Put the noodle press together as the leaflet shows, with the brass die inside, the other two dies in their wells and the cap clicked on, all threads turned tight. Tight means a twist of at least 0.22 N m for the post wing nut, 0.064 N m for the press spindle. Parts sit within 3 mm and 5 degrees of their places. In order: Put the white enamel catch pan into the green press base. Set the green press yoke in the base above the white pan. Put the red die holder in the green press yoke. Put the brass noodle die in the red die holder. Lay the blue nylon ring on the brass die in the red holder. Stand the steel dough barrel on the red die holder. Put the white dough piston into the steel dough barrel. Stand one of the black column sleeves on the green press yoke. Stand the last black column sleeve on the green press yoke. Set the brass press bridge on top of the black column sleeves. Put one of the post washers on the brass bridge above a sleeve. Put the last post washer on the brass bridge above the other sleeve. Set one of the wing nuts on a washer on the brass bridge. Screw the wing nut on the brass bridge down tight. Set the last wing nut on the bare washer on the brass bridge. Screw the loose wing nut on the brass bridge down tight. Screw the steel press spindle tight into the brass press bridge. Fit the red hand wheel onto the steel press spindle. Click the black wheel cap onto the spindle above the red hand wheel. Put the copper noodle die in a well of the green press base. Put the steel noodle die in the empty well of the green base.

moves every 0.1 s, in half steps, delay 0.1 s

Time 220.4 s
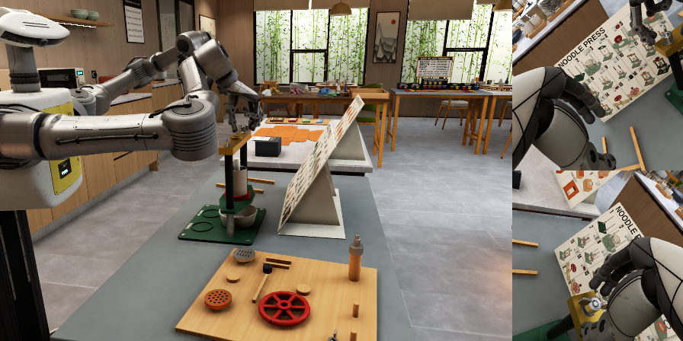C517 R491552533498600504584500554043t514521634i526580635m506580635r489543571e467535435 L469541584500600500402500522049t513482634i525417636m507416635r489457571e382517643

R505494518496498494500
R498494530499494492500
R498496536504492494500
R510496533504490494500
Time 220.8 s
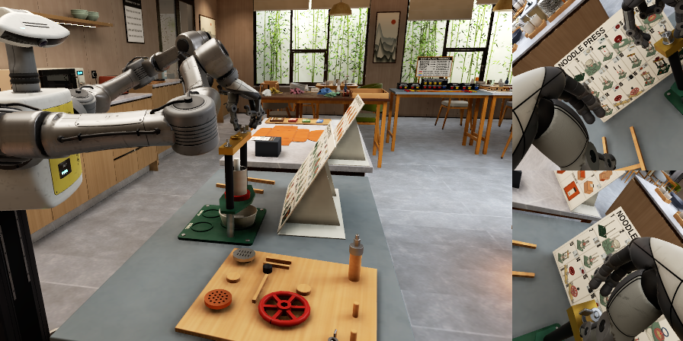C517 R492551539502600501583498556043t514521634i526580635m506580635r489543571e467533440 L469541585500600500402500522049t513482634i525417636m507416635r489457571e382517643

R524498522504490494500
R533498510506492494500
R534498494506492494500t501505499
R532498474506492494500t501506499
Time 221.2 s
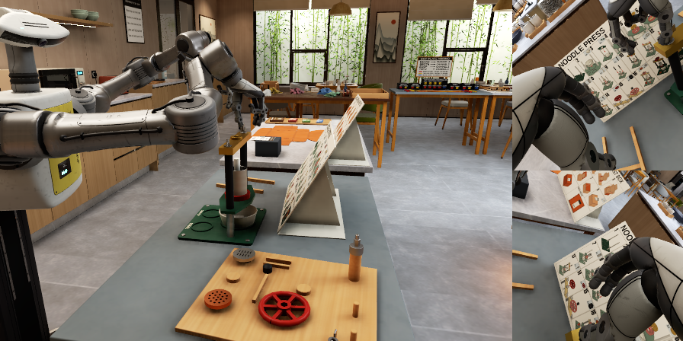C517 R498550544506600504578493562045t513519634i526580635m506580635r489543571e467534442 L469541585500600500402500522049t513482634i525417636m507416635r489457571e382517643

R523498458506490496500
R505498454506490496500t500501500
R485498459504490496500t499497501
R470500468502490498500t499495501
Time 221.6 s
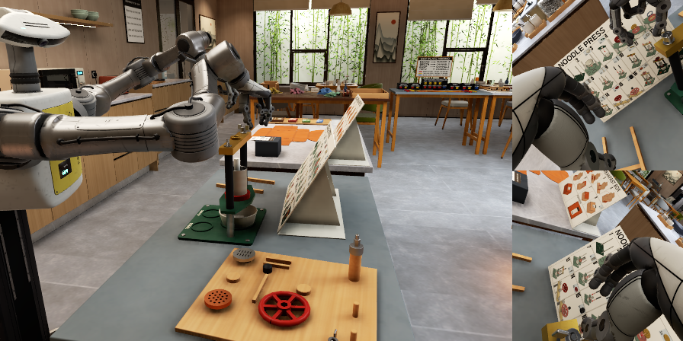C517 R501550536509599508574488566038t515527633i526580635m506580635r489543571e468537432 L470541584500600500402500522049t513482634i525417636m507416635r489457571e382517643

R461500485500490500500t499494501
R458500499500490500500t499494501
R461498515500490500500t499494500
R470498528500492500500
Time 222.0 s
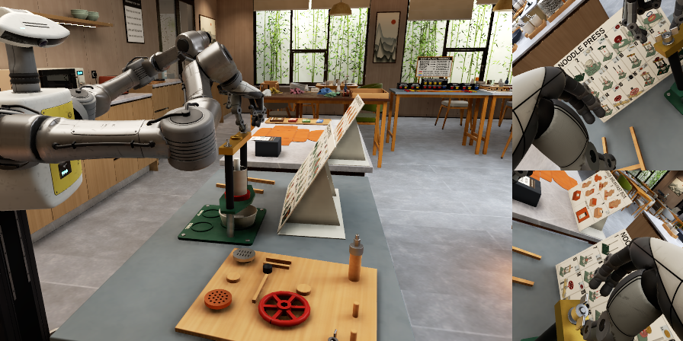C517 R493550535509599509568487572044t514520634i526580635m506580635r489543571e467538430 L470541584500600500402500522049t513482634i525417636m507416635r489457571e382517643

R485498537500492500500
R501498538500492500500
R516500529500490500500t500503500
R529498518502490500500t501505500e501498514
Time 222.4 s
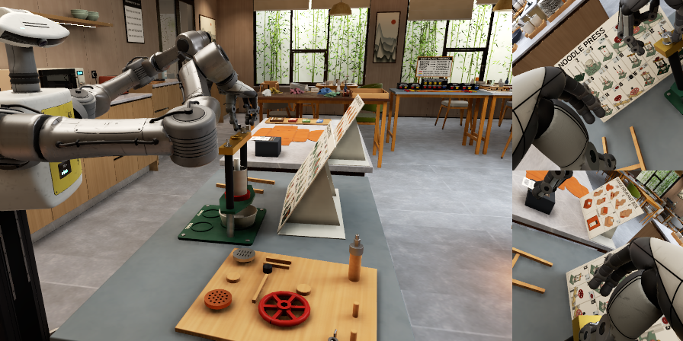C517 R493550543508599509563488577049t513515634i526580635m506580635r489543571e468538437 L469541584500600500402500522049t513482634i525417636m507416635r489457571e382517643

R534498504502492500500t501507500e502498502
R537498483502492500500t501507500
R534500466500492498500t501506500
R517500457500490498500
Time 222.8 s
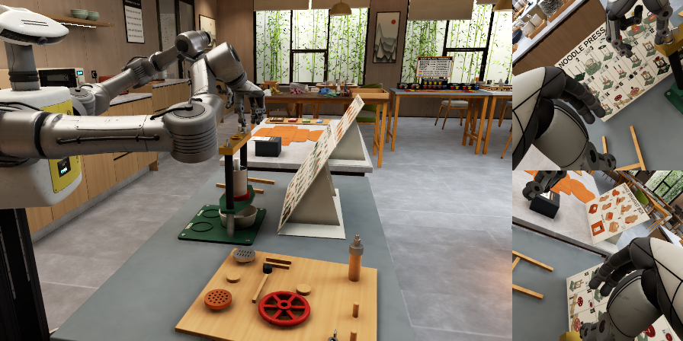C517 R499550542507599510558488580039t514525634i526580635m506580635r489543571e468537435 L469541585500600500402500522049t513482634i525417636m507416635r489457571e382516643

R497500458500490500500
R479500461500490500500t499495500
R466498472500490500500t499494500
R459498487500492500500t499493500
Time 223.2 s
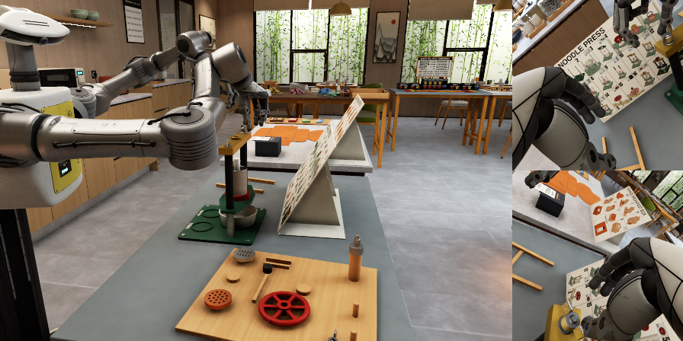C517 R497550535507599510553488584038t515526634i526580635m506580635r489543571e467539427 L470541584500600500402500522049t513482634i525417636m507416635r489457571e381516643

R458500505500492500500t499494501
R465500522500490500500
R476498532500490502500
R493498537500492502500
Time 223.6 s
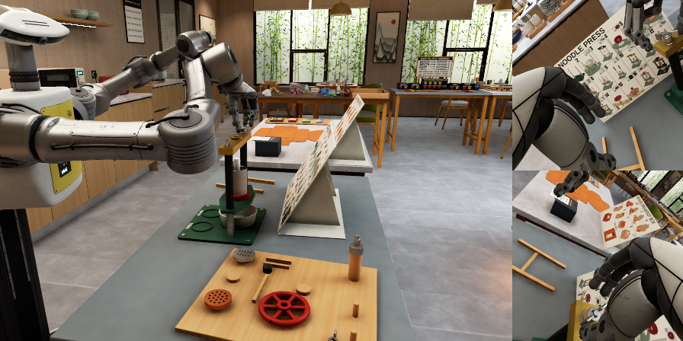C517 R490551538506599511547488587047t513518635i526580635m506580635r489543571e467539430 L469541584500600500402500522049t513482634i525417636m507416635r489457571e381516643

R508498534500492500500
R522498527502492500500t501504499
R531498512502492500500t501506499
R538500495502492498500t501507499
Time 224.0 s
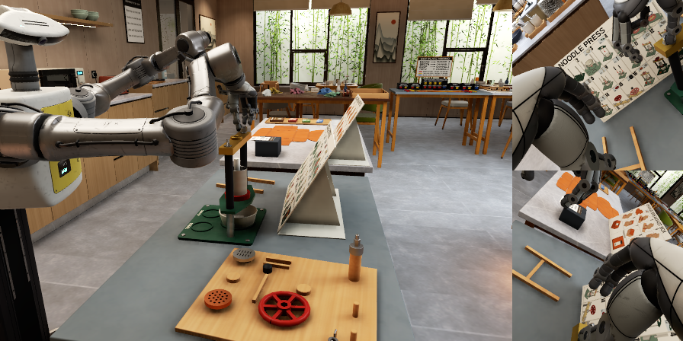C517 R492551545504599511542488590049t513516634i526580635m506580635r489543571e468538436 L469541585500600500402500522049t513482634i525417636m507416635r489457571e381516643

R540500475502490498500t501507499
R527500462500490500500
R509500457500490498500t500498500
R489498459500490498500t499495501
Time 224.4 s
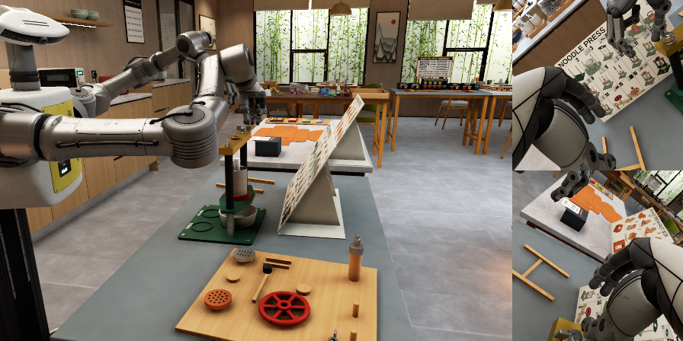C517 R498551541504599511536488593037t515527633i526580635m506580635r489543571e467539432 L470541584500600500402500522049t513482634i525417636m507416635r489457571e382516643

R472498466500490500500t499493501
R462500477500490500500t499493501
R460500495500492500500t499494501
R459498513500492502500t499496501
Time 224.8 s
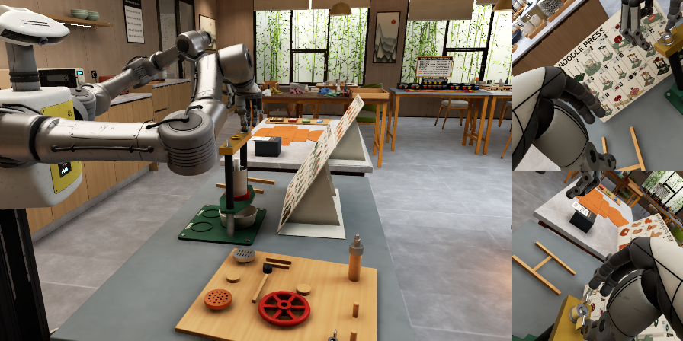C517 R493551535504599512529487595043t514522634i526580635m506580635r489543571e467540427 L470541584500600500402500522049t513482634i525417636m507416635r489457571e381516643

R468498526500490502500
R482498533500490500500
R498498534500492500500t500502500
R514498531500492500500t501504500
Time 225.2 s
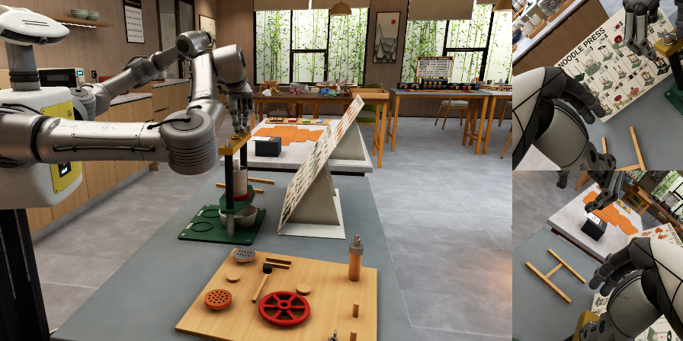C517 R488551541503599512522488597049t513516635i526580635m506580635r489543571e468540433 L469541584500600500402500522049t513482634i525417636m507416635r489457571e381516643

R525500520502492500500t501506499
R536498505502492498500t501507499
R543498487502490498500t501506499
R534500472500490500500
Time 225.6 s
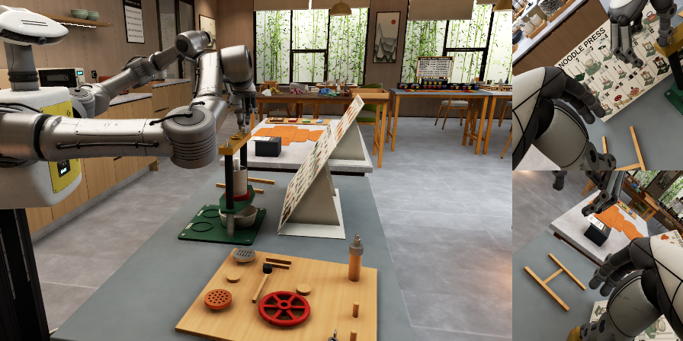C517 R494551545502599512515488598040t514525634i526580635m506580635r489543571e468539437 L469541585500600500402500522049t513482634i525417636m507416635r489457571e382516643

R517500461500490500500
R499500454500490498500t499496501e500500468
R481500457500490498500t499494501
R468500468500492500500t499493501
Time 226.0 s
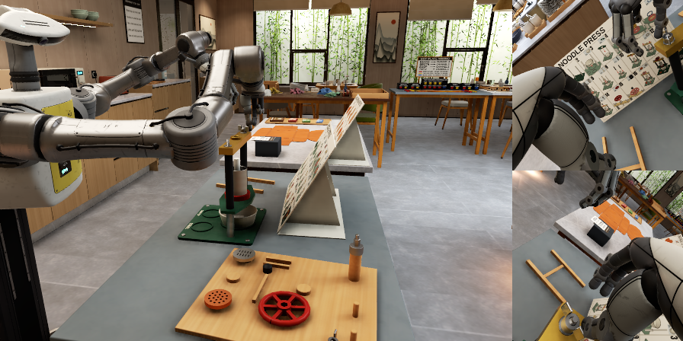C517 R496551538502599512509488599038t515526634i526580635m506580635r489543571e467539430 L470541584500600500402500522049t513482634i525417636m507416635r489457571e382516643

R461498485500492502500t499494500
R458498503500490502500t499496500
R463498515500492500500
R471498522
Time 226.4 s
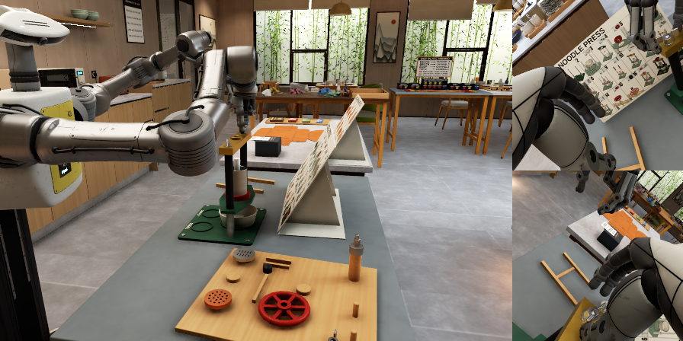C517 R488551536500599512502488599047t513518634i526580635m506580635r489543571e467540429 L470541584500600500402500522049t513482634i525417636m507416635r489457571e381516643

R484498525t500502500
R494498526t501504500
R504498524t501506500
R511500519t501507500
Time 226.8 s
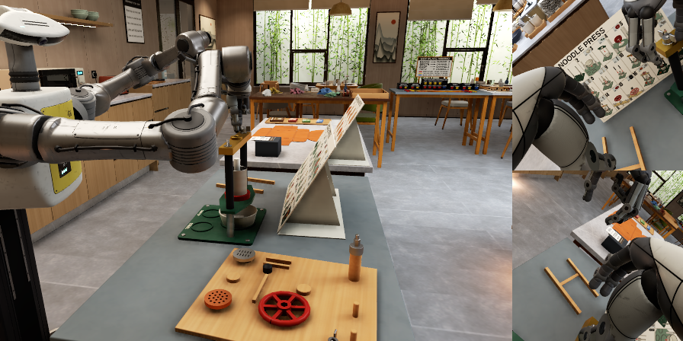C517 R486551542501599512502488599049t513515634i526580635m506580635r489543571e468540434 L469541584500600500402500522049t513482634i525417636m507416635r489457571e381516643

R517500515t501509499
R521498509t502510499
R522498502t502511499
R526498498t502513499
